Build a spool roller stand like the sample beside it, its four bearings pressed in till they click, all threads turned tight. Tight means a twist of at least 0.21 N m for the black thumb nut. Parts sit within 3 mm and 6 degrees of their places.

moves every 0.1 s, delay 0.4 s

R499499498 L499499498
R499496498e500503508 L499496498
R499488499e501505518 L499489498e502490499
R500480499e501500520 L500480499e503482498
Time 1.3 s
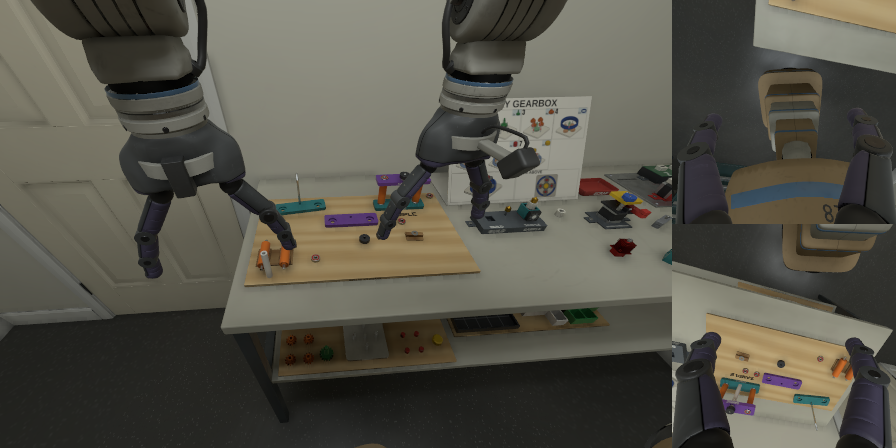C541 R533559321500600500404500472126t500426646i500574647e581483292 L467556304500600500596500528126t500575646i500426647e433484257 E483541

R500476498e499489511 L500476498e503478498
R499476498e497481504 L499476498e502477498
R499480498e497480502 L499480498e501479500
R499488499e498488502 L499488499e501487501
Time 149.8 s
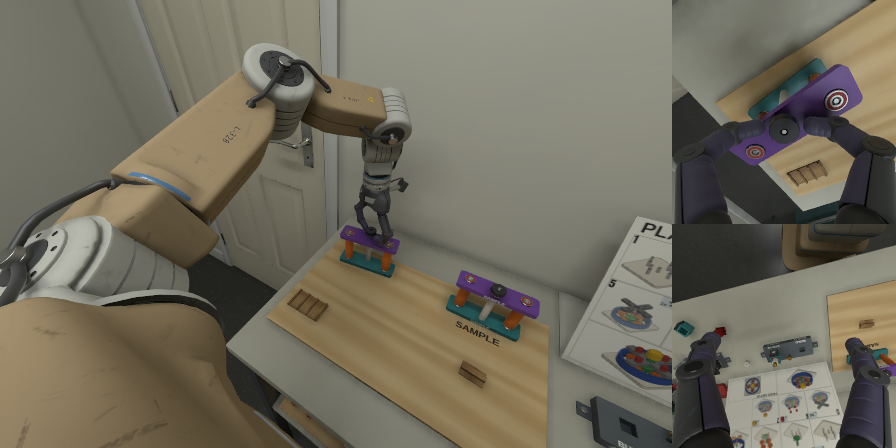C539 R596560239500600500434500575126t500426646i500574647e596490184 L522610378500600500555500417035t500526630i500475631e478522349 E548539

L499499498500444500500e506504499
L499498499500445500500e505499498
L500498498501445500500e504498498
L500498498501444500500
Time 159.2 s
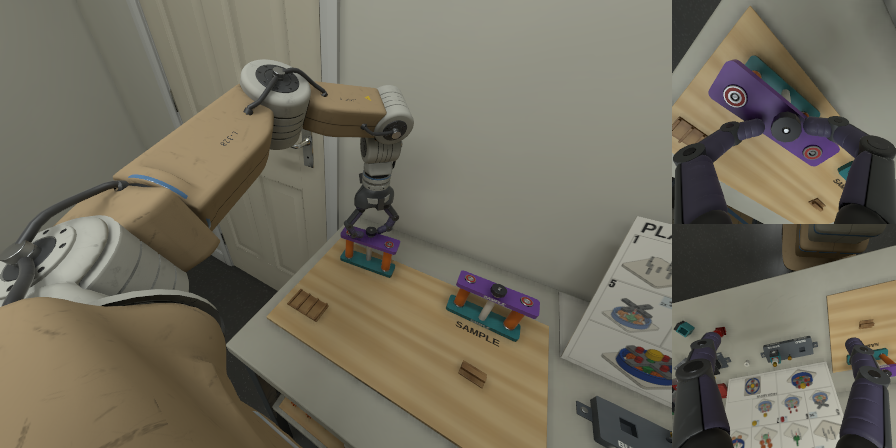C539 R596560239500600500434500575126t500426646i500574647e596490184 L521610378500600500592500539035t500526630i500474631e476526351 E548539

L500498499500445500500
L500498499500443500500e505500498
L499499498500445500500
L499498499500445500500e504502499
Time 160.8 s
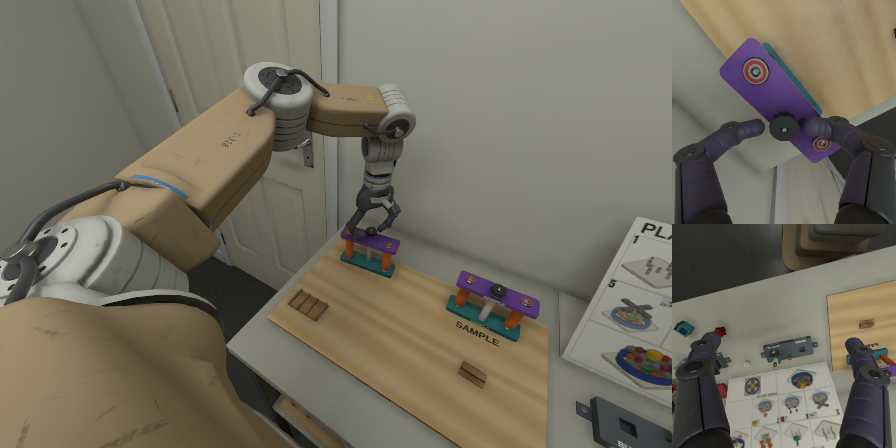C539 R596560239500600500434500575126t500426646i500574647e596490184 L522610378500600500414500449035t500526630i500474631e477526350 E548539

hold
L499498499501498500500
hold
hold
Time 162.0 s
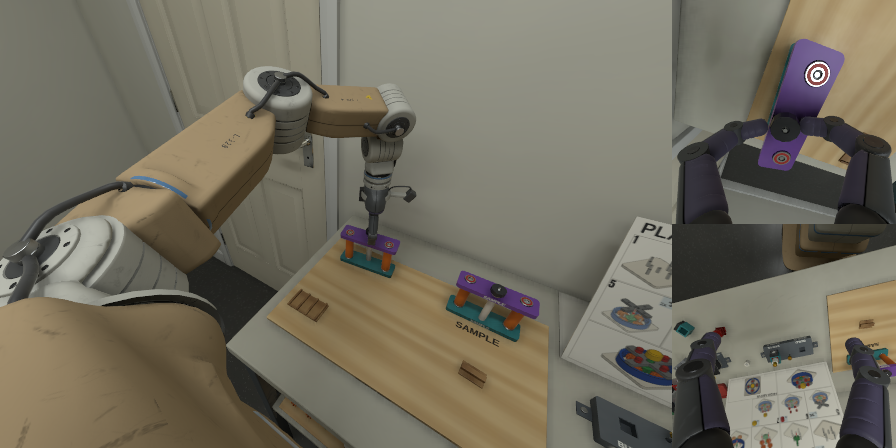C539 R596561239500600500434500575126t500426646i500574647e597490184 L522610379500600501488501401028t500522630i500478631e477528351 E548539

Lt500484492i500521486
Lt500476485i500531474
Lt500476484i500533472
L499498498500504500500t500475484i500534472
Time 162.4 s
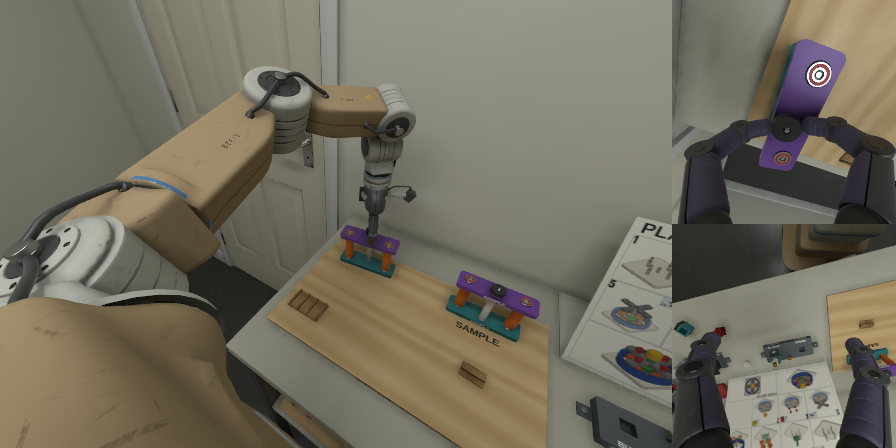C539 R596561239500600500434500575126t500426646i500574647e597490184 L522610379500600501488501401025t500525630i500483631e477528350 E548539

L499500498500523500500i500534474e503496498
L500503498500543500500
L499503498500554500500
L499502498500556500500
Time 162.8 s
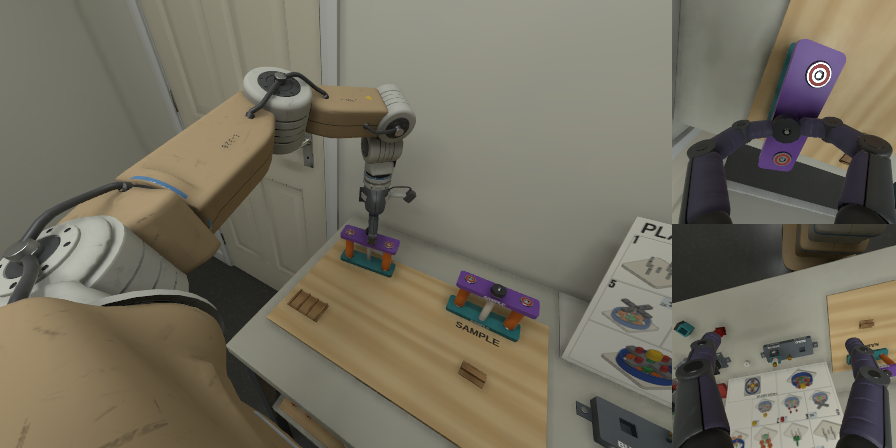C539 R596561239500600500434500575126t500426646i500574647e597490184 L522610378500600501488501401020t500521629i500484628e477528350 E548539

L499502498500556500500
L499502498500557501500
L498502498500556501500e505500498
L498502497499557501500
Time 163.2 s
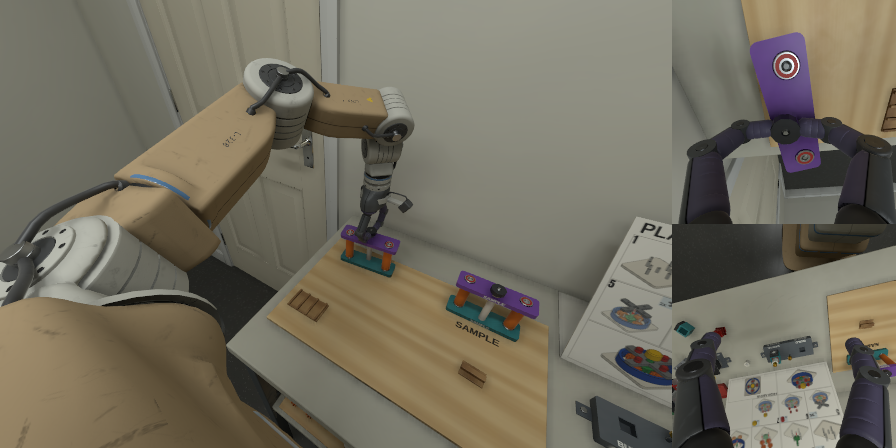C539 R596561239500600500434500575126t500426646i500574647e597490184 L522611379501600501432501426019t500520628i500484628e477526350 E548539

L498502498500557500500e503504500
L498502498500556500500
L498502498500555500500e503504500
L499502498500556500500e504505500
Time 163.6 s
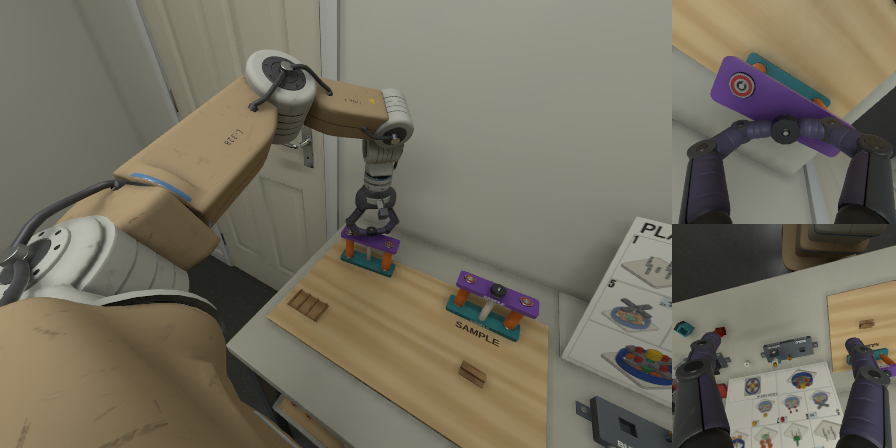C539 R596561239500600500434500575126t500426646i500574647e597490185 L522611379500600500400500500019t500520628i500484628e478523349 E548539

L499502498500556500500
L499502498500555500500e503504500
L499502497500557500500
L499502498500557500500e503504500
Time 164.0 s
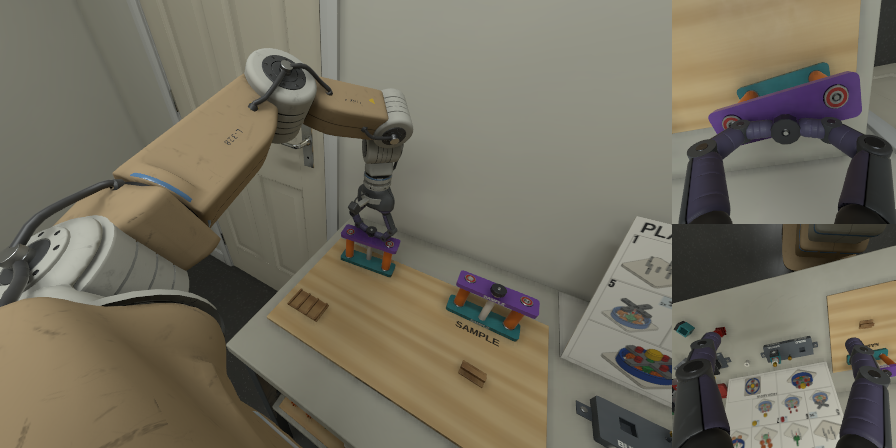C539 R596560239500600500434500575126t500426646i500574647e597490185 L522611379500600500433500574019t500520628i500484628e478523349 E548539

L499502497500557500500
L499502497500557500500e503504500
L500502497500556500500
L500502497500557500500e504505500
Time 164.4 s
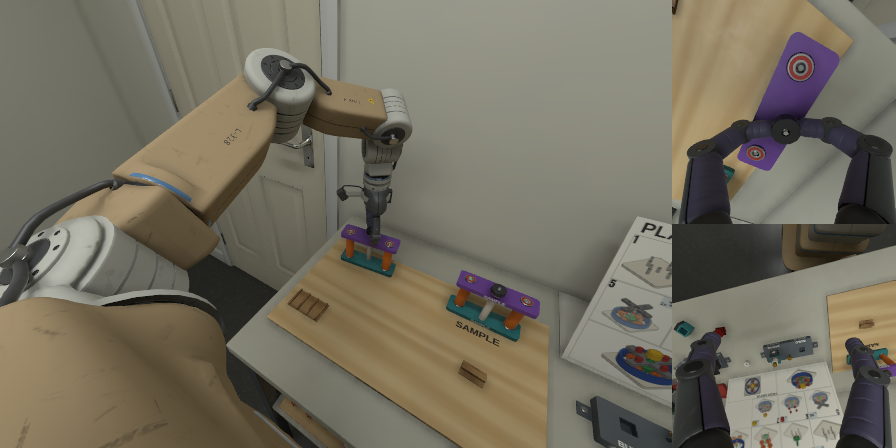C539 R596560239500600500434500575126t500426646i500574647e597490185 L522611378501600500507500600019t500520628i500484628e478523349 E548539

L500502497500557500500e504505500
L500502497500556500500e504505500
L500502497501557500500
L500502497501557500500e503503500
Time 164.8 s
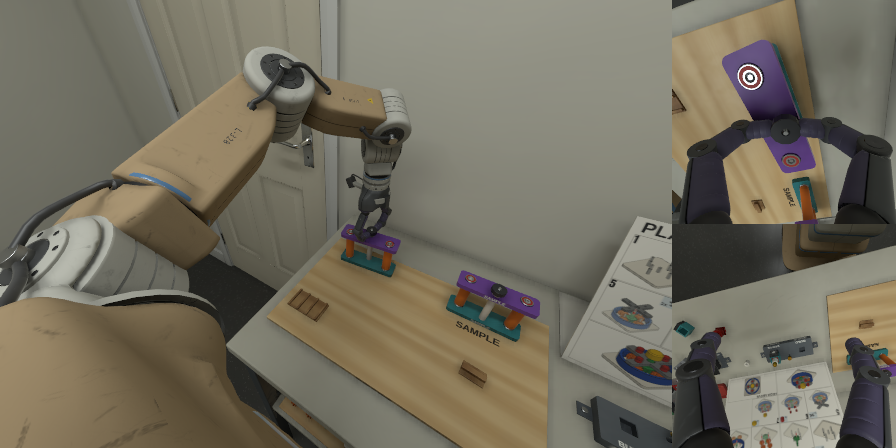C539 R596560239500600500434500575126t500426646i500574647e597490184 L522611378501600500579500562019t500520628i500484628e478523349 E548539

L499502497500556501500e504506500
L500502497500555501500
L500502497500556500500
L499502497500553500500
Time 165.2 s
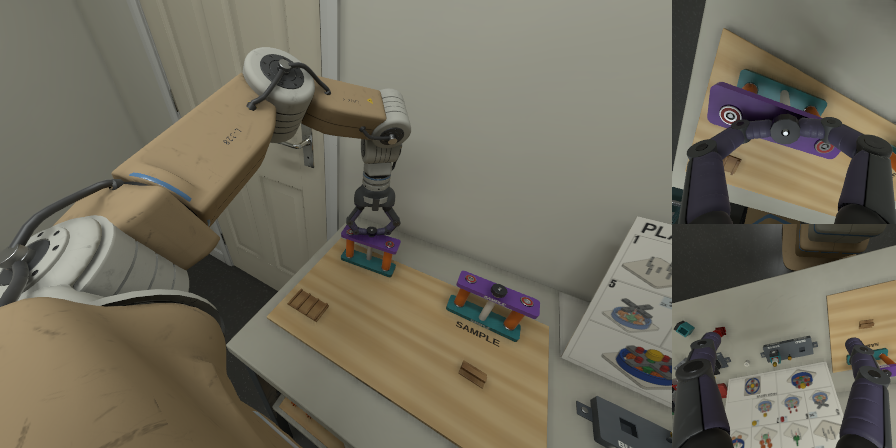C539 R596560239500600500434500575126t500426646i500574647e597490184 L522611379501600500599499484019t500520628i500484628e478523349 E548539

L499502497500533500500
hold
L499502498500502500500
hold
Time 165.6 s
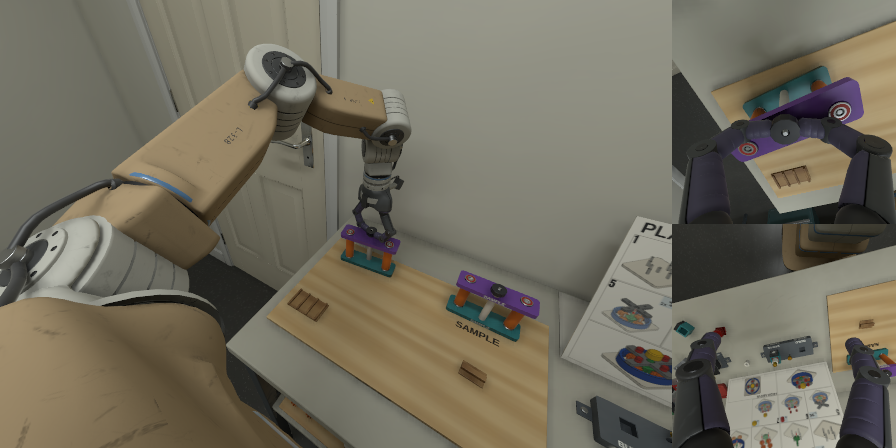C539 R596560239500600500434500575126t500426646i500574647e597490184 L522611379500600500556500417019t500520628i500484628e478522349 E548539

hold
L499500497
L499499497t500482490i500528483
L499499497t500493497i500512496
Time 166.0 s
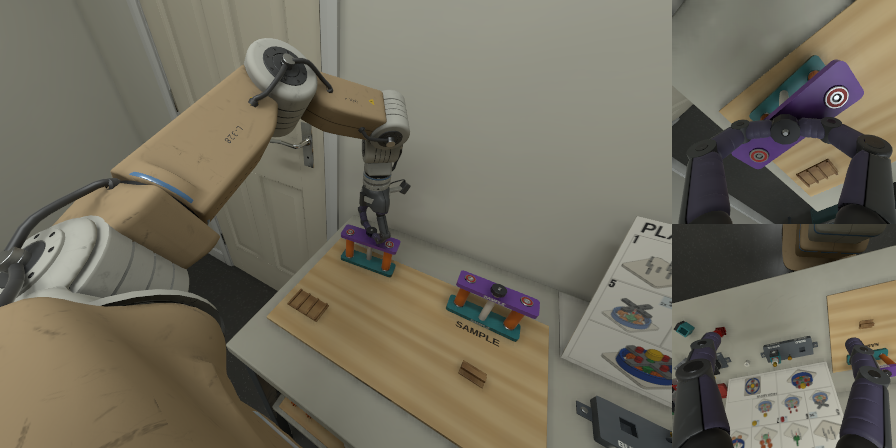C539 R596560239500600500434500575126t500426646i500574647e597490184 L522611379501600500538500408019t500520628i500484628e478521348 E548539

Lt500501499i500501500
Lt500503499i500499499
L499500498t500505500i500497500
Lt500506501i500493501
Lt500504501i500492501
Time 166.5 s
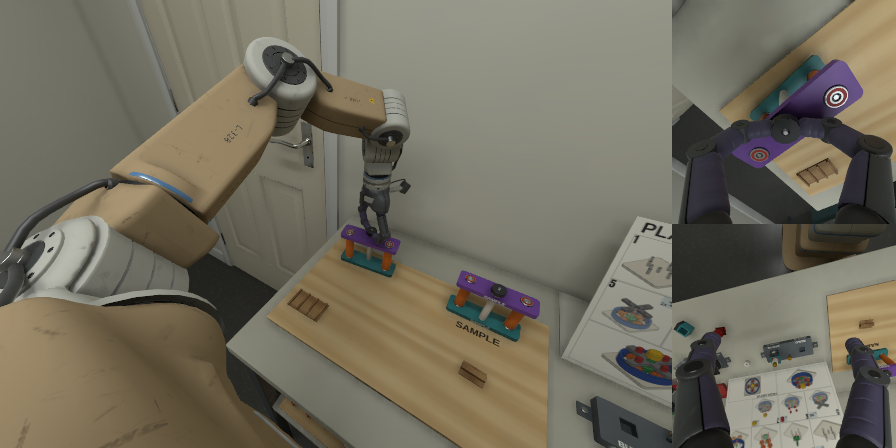C539 R596560239500600500434500575126t500426646i500574647e597490184 L522611379501600500538500408020t500520629i500483629e478520348 E548539

Lt500501501i500493501
Lt500499501i500497501
Li500500501
L499499499500496500500i500501500
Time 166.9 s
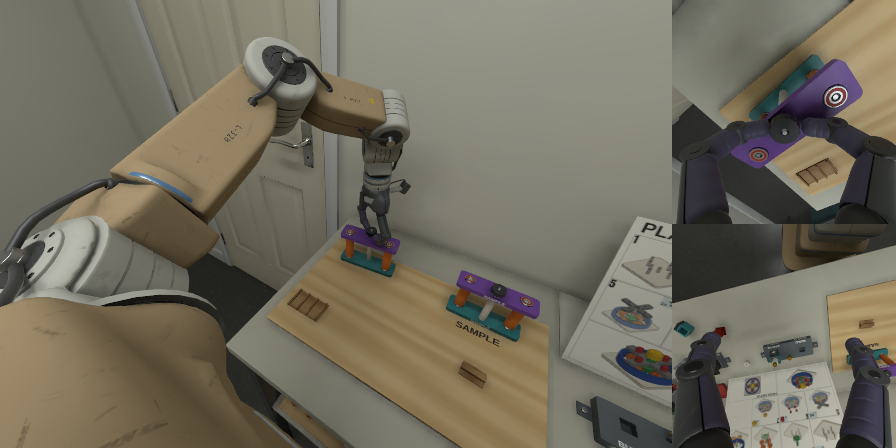C539 R596560239500600500434500575126t500426646i500574647e596490184 L522611378500600500538500408030t500526629i500479630e478520348 E548539

L499499499500477500500
L499498498500457500500
L499498498500446500500i500501500
L499498498500444500500
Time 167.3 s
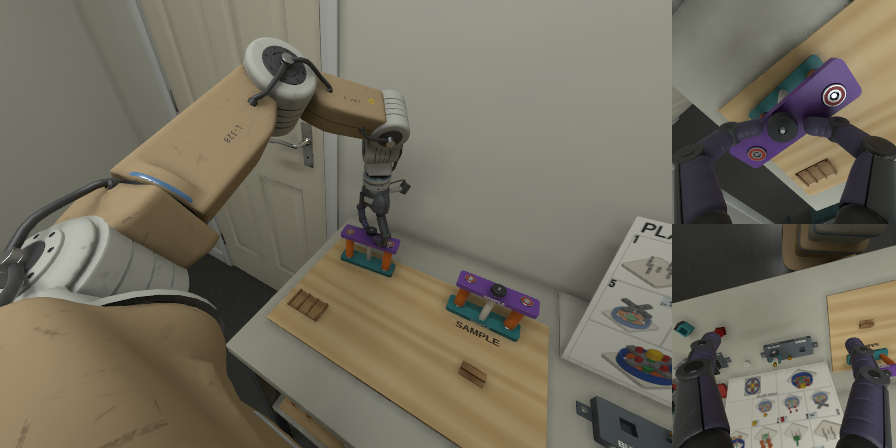C539 R596560239500600500434500575126t500426646i500574647e596490184 L522611378500600500538500408037t500526630i500473631e478520348 E548539

L499498498500444500500
L499499498500445500500
L500499498500445500500
L500499498500444500500e505503499
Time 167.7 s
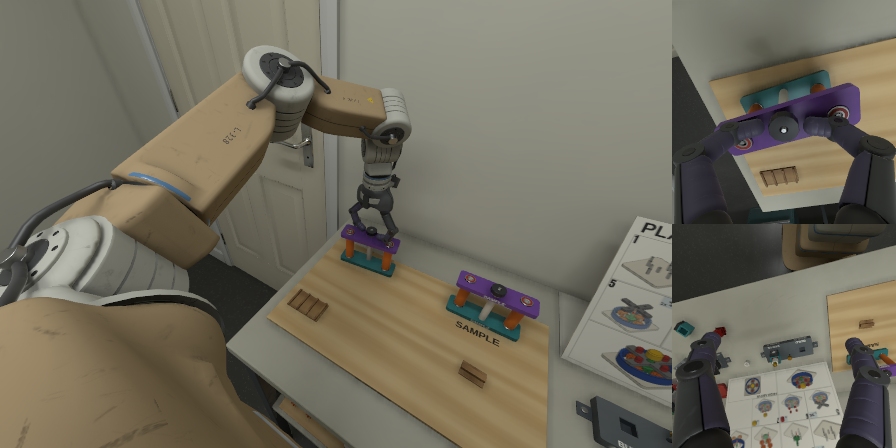C539 R596560239500600500434500575126t500426646i500574647e596490184 L522611378500600500580500440036t500526630i500474631e477523349 E548539

L500498498500444500500
L500497498500445500500e506500498
L499498498500444500500e506500498
L499498498500444500500e506500498
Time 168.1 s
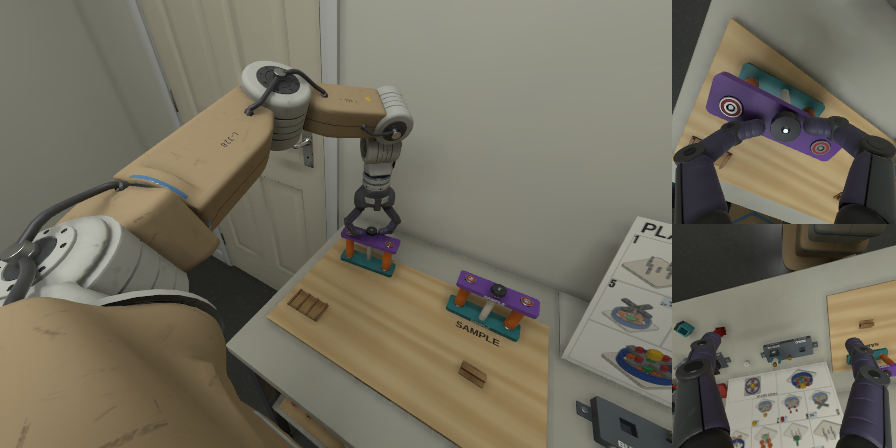C539 R596560239500600500434500575126t500426646i500574647e596490184 L522611378500600500598500517035t500526630i500475631e477527351 E548539

L500499499500444500500e505500498
L500498499500444500500
L499498499500445500500e504502499
L499499499500443500500e505499498
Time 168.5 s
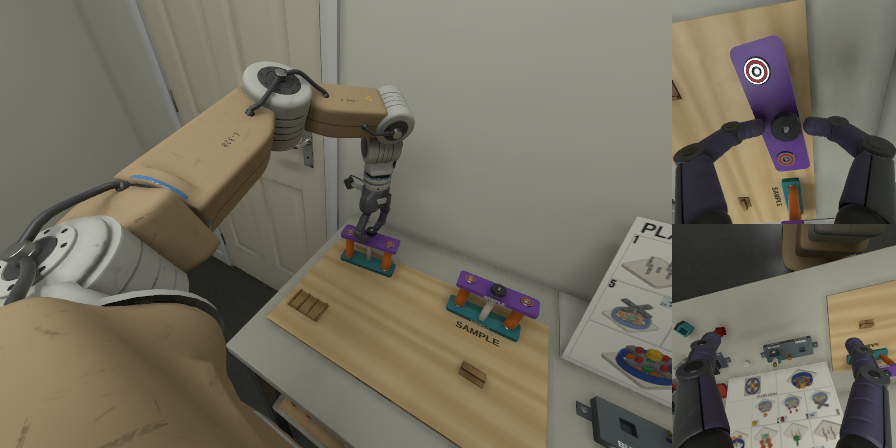C539 R596560239500600500434500575126t500426646i500574647e596490184 L522611378500600500554500584035t500526630i500475631e477526350 E548539

L499498498500445500500
L499498498500444500500e504502499
L499498499500444500500e504502499
L500498499500444500500e503501499
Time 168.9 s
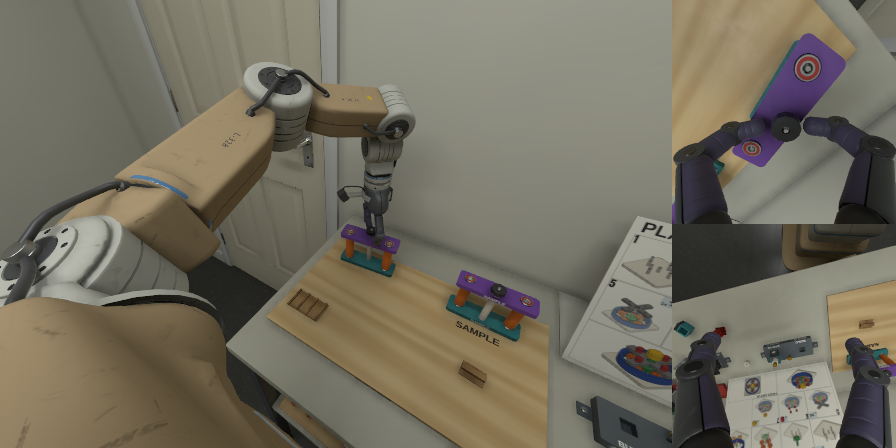C539 R596560239500600500434500575126t500426646i500574647e596490184 L522610378500600500475500597035t500526630i500475631e477527350 E548539

L499499498500443500500e503501499
L499499498500444500500e503501499
L499498499500444500500e504502499
L499498499500444500500e504502499
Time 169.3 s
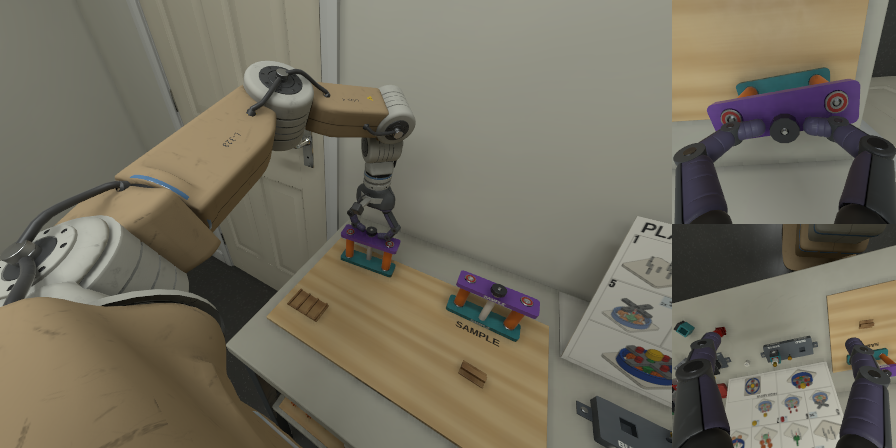C539 R596560239500600500434500575126t500426646i500574647e596490184 L522610378500600500413500549035t500526630i500475631e478526350 E548539

L499498498500444500500e503500499
L499498498500444500500
L499498499500444500500e502504500
L498499499500447500500
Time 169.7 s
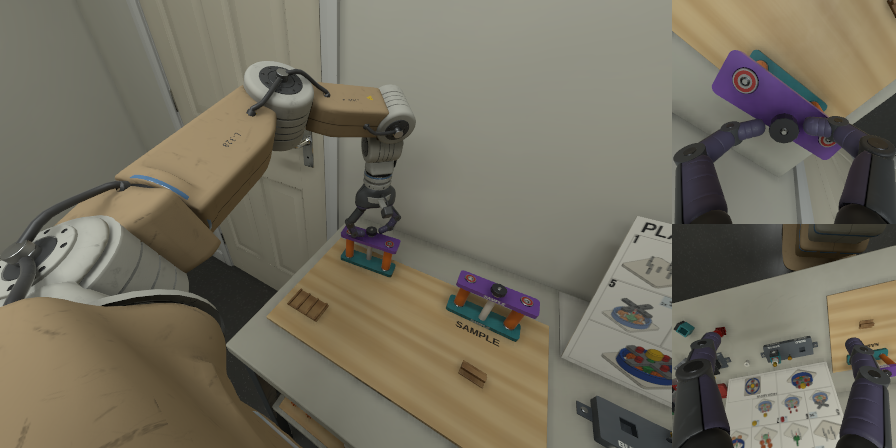C539 R596560239500600500434500575126t500426646i500574647e596490184 L522610378500600500405500468035t500526630i500475631e478526350 E548539

L499498498500466500500
hold
hold
hold
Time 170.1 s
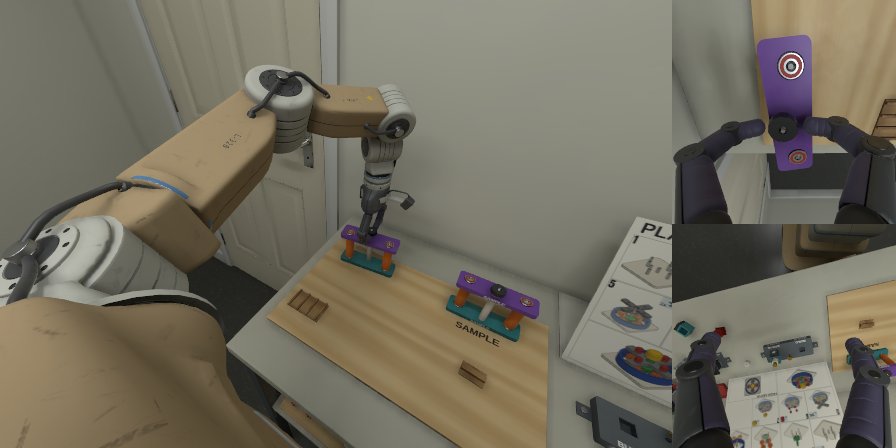C539 R596561239500600500434500575126t500426646i500574647e597490184 L522610378500600500458500409035t500526630i500475631e478527350 E548539

L499499499
L499499500t500495500i500505500
hold
Li500505500
Lt500498500i500505500
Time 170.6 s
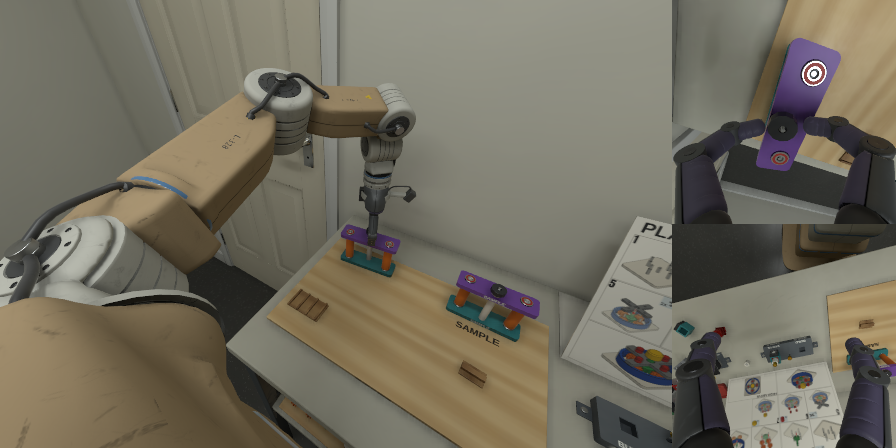C539 R596560239500600500434500575126t500426646i500574647e596490184 L522610378500600499487500401035t500526630i500475631e478528351 E548539

Lt500503500i500505500
Lt500498498i500507497
Lt500487492i500521487
Lt500477486i500530476
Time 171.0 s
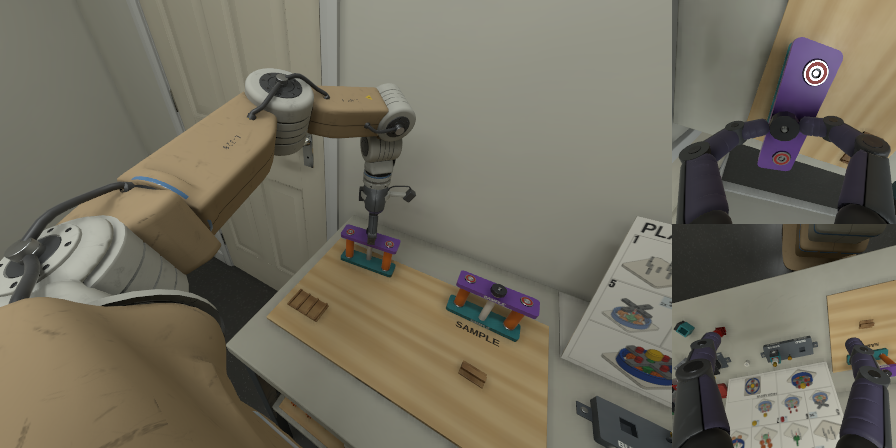C539 R596560239500600500434500575126t500426646i500574647e596490184 L522610379500600499487499401026t500522630i500479631e478528350 E548539

L499498498501503500500t500476484i500532473
L499500498501522500500t500475484i500534473
L499503498500543500500t500476485
L499503498500553500500
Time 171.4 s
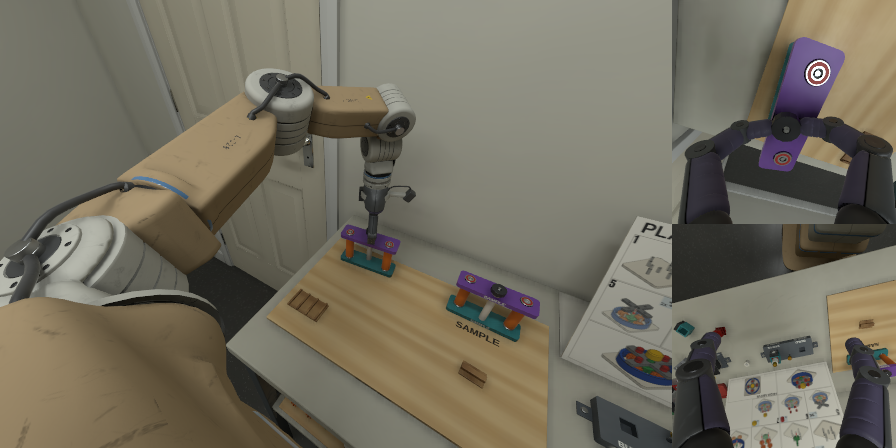C539 R596560239500600500434500575126t500426646i500574647e596490184 L522610379500600499487499401021t500521629i500484629e478528350 E548539

L499502498500556500500t500477486e506492496
L499502498500556501500
L499502498500557501500
L499502498500557500500
